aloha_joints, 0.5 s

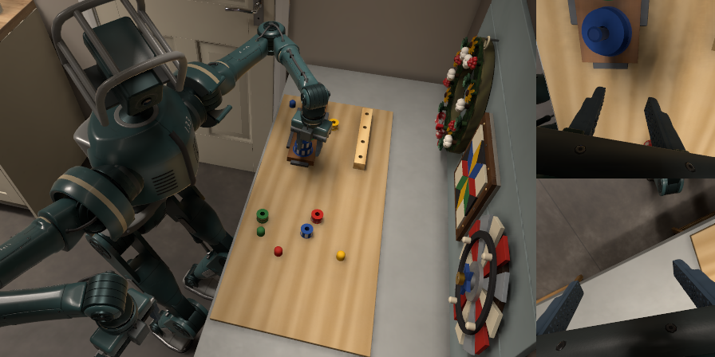R joints 29 105 -9 125 -67 98 -148, 291 -389 240, 0 0 -100, 0 100 0, 110. L joints 99 85 -97 127 91 -91 -45, 332 348 119, -1 1 -100, 100 5 -1, 49. Torso joints 344. Base. Camera 660 -532 1121, -30 56 -78, 88 48 0
[1.720, 1.476, -1.697, 2.223, 1.595, -1.588, -0.779, 0.45, 0.498, 1.838, -0.160, 2.183, -1.174, 1.713, -2.589, 1.00, 0.344, 0.000, 0.000, 0.000]

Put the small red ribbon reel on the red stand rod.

[1.706, 0.987, -1.784, 2.012, 1.597, -1.454, -0.508, 0.45, 0.500, 1.838, -0.164, 2.183, -1.174, 1.713, -2.590, 1.00, 0.344, 0.000, 0.000, 0.000]
